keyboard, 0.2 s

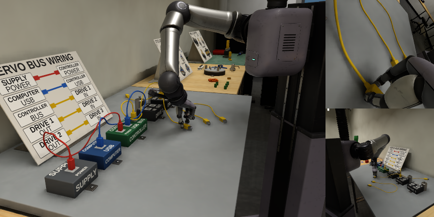R 79 375 951, 0 100 0, 70 0 71, 4, tips 13 28 104, 13 50 106, 5 38 52, -8 36 47. Base. Camera 1209, 0 31 95, 100 0 0

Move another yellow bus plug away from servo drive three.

> d9 r2 s12 e1 x4
